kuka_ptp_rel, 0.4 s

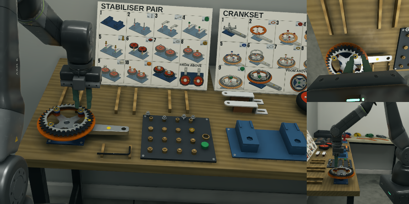R joints 11 34 98 0 49 -5, 474 -148 88, 0 0 -100, -11 -99 0, 24. Torso joints 478. Base. Camera -441 -231 737, 81 -11 -57, -10 -99 5

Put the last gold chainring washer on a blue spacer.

PTP_REL {A1 10.81, A2 1.50, A3 -5.15, A4 -0.01, A5 3.67, A6 -10.80}
